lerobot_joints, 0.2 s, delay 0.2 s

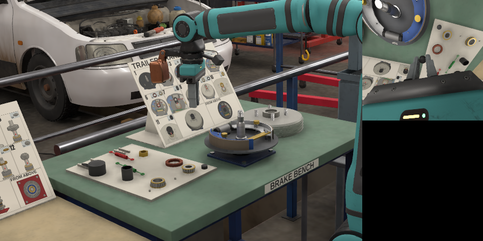R joints 3 -9 107 0 82 -17, 566 -24 980, 0 1 -100, -25 97 1, 17. Camera -313 1446 1466, 51 -81 -30, -85 -52 -5
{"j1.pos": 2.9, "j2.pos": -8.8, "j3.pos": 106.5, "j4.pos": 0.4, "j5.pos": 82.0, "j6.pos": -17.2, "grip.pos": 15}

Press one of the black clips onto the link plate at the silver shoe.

{"j1.pos": 13.0, "j2.pos": -17.7, "j3.pos": 113.9, "j4.pos": 0.0, "j5.pos": 83.6, "j6.pos": -33.0, "grip.pos": 0}
